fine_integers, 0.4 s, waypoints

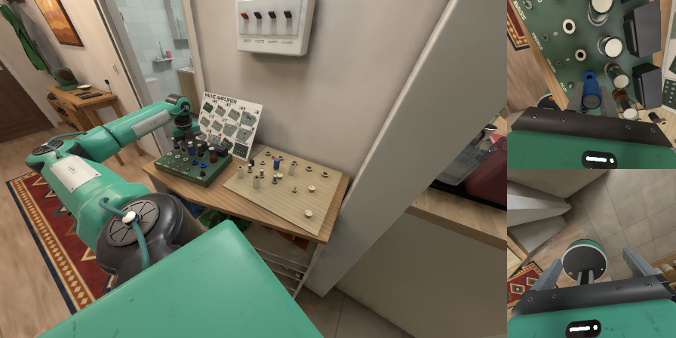R 551 -186 250, 0 0 -100, 0 -100 0, 110. L 284 762 127, 1 0 -100, 100 -6 0, 28. Base. Head 52 40. Camera 106 69 565, 47 60 -64, 79 -62 0
55064,-18639,25023,31402,3,-24,11000,28419,76246,12727,22849,21532,80,2843,0,0,0,9064,6970

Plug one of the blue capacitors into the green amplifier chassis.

55080,-18621,25003,31393,5,-34,11000,28111,76143,11138,22756,21631,49,0,4,-3,-2,9062,6970
